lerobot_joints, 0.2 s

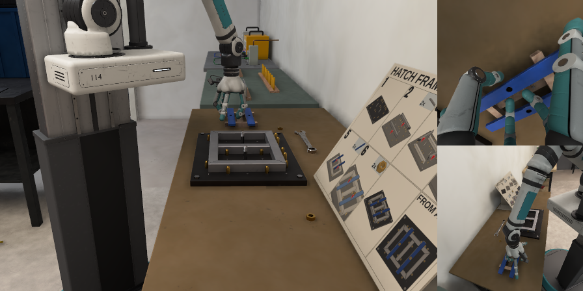R joints -95 47 103 -1 30 45, 15 521 888, 1 0 -100, 64 77 0, 46, tips 0 -31 147, 111 -36 131, 18 25 147, -18 25 146, -113 -37 129. Torso joints 791. Base. Camera 1029 -380 1255, -72 60 -34, 64 77 -1
{"j1.pos": -95.0, "j2.pos": 46.8, "j3.pos": 103.1, "j4.pos": -0.8, "j5.pos": 30.2, "j6.pos": 45.5, "grip.pos": 29, "thumb_x.pos": 0.0, "thumb_y.pos": -31.3, "thumb_z.pos": 147.0, "index_x.pos": 111.2, "index_y.pos": -35.9, "index_z.pos": 130.8, "middle_x.pos": 18.2, "middle_y.pos": 25.4, "middle_z.pos": 146.8, "ring_x.pos": -18.2, "ring_y.pos": 24.7, "ring_z.pos": 146.4, "little_x.pos": -112.8, "little_y.pos": -36.8, "little_z.pos": 129.1, "t1.pos": 790.6, "forward.pos": 0.0, "left.pos": 0.0, "turn_left.pos": 0.0}

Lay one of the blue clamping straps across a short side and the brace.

{"j1.pos": -95.1, "j2.pos": 47.0, "j3.pos": 103.0, "j4.pos": -0.8, "j5.pos": 30.0, "j6.pos": 45.5, "grip.pos": 19, "thumb_x.pos": 0.0, "thumb_y.pos": -21.5, "thumb_z.pos": 147.0, "index_x.pos": 112.5, "index_y.pos": -36.5, "index_z.pos": 129.6, "middle_x.pos": 13.1, "middle_y.pos": 17.7, "middle_z.pos": 146.9, "ring_x.pos": -13.1, "ring_y.pos": 18.1, "ring_z.pos": 147.0, "little_x.pos": -112.2, "little_y.pos": -36.6, "little_z.pos": 129.6, "t1.pos": 790.6, "forward.pos": 0.0, "left.pos": 0.0, "turn_left.pos": 0.0}
